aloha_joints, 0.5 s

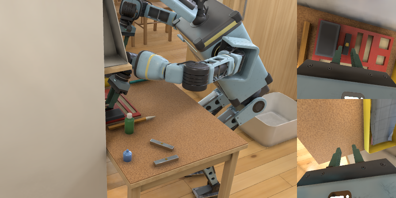R joints 137 42 -81 112 -89 99 -34, 517 -181 129, 21 -2 -98, 95 24 20, 35. L joints 135 42 -99 97 -108 76 71, 645 243 39, 42 9 -90, 23 -97 1, 27. Torso joints 253. Base. Camera 845 1503 796, -25 -83 -50, -96 26 4
[2.363, 0.740, -1.736, 1.697, -1.883, 1.332, 1.241, 0.25, 2.392, 0.728, -1.418, 1.950, -1.548, 1.727, -0.592, 0.31, 0.253, 0.000, 0.000, 0.000]

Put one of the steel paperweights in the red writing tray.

[2.395, 0.758, -1.716, 1.754, -1.860, 1.380, 1.263, 0.25, 2.392, 0.729, -1.418, 1.950, -1.548, 1.727, -0.592, 0.31, 0.253, 0.000, 0.000, 0.000]
